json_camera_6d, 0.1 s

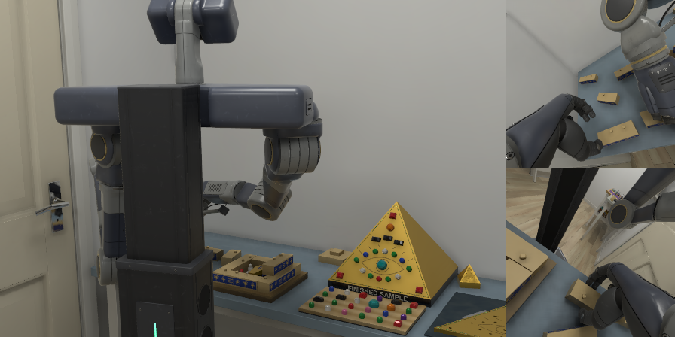R -197 292 1734, 2 98 19, -54 17 -82, 45, tips 15 17 124, 24 76 126, 6 77 126, -10 40 66, -22 39 59. L -349 178 1786, 2 98 18, -30 18 -94, 42, tips 14 -18 124, 24 -75 126, 6 -75 126, -10 -41 66, -22 -39 60. Base. Camera 1423, -2 -98 -18
{"right": {"position": [-0.197, 0.292, 1.734], "rotation": [0.840, 0.083, -0.535, -0.542, 0.167, -0.824], "gripper": 0.045, "thumb": [0.015, 0.017, 0.124], "index": [0.024, 0.076, 0.126], "middle": [0.006, 0.077, 0.126], "ring": [-0.010, 0.040, 0.066], "little": [-0.022, 0.039, 0.059]}, "left": {"position": [-0.349, 0.178, 1.786], "rotation": [0.953, 0.035, -0.302, -0.303, 0.178, -0.936], "gripper": 0.042, "thumb": [0.014, -0.018, 0.124], "index": [0.024, -0.075, 0.126], "middle": [0.006, -0.075, 0.126], "ring": [-0.010, -0.041, 0.066], "little": [-0.022, -0.039, 0.060]}, "base": [0.000, 0.000, 0.000]}

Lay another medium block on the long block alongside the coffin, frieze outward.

{"right": {"position": [-0.197, 0.292, 1.734], "rotation": [0.840, 0.083, -0.536, -0.542, 0.167, -0.824], "gripper": 0.040, "thumb": [0.015, 0.022, 0.124], "index": [0.024, 0.072, 0.126], "middle": [0.006, 0.072, 0.126], "ring": [-0.010, 0.040, 0.066], "little": [-0.021, 0.039, 0.059]}, "left": {"position": [-0.349, 0.178, 1.786], "rotation": [0.953, 0.036, -0.302, -0.303, 0.178, -0.936], "gripper": 0.042, "thumb": [0.014, -0.018, 0.124], "index": [0.024, -0.074, 0.125], "middle": [0.006, -0.074, 0.126], "ring": [-0.010, -0.041, 0.065], "little": [-0.021, -0.039, 0.060]}, "base": [0.000, 0.000, 0.000]}
